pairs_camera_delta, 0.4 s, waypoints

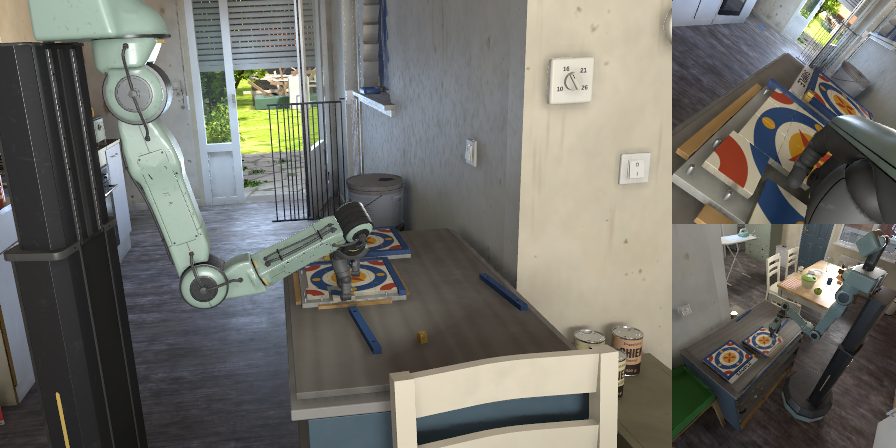R 16 169 1506, 5 94 35, -10 -34 93, 35, tips 20 20 136, 21 92 136, 8 54 76, -14 52 68. Base. Camera 617, -5 -96 -27

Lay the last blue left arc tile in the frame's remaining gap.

position x=-3 y=-7 z=+12 rotation rx=+4.6 ry=-0.4 rz=+0.5 grip=+3 thumb thumb_x=+0 thumb_y=-2 thumb_z=+1 index index_x=-1 index_y=+1 index_z=+3 middle middle_x=+0 middle_y=-1 middle_z=+12 ring ring_x=+0 ring_y=-3 ring_z=+11 | base forward=+0 left=+0 turn_left=+0.0
